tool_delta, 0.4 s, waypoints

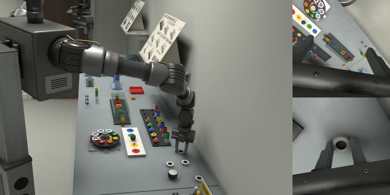R 233 793 1221, 0 100 1, 95 0 -32, 34. L -289 305 1409, 0 100 0, -71 0 71, 110. Base. Camera 808, 3 39 92, 100 -7 0

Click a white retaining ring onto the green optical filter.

R500498485500500501466 L501501500
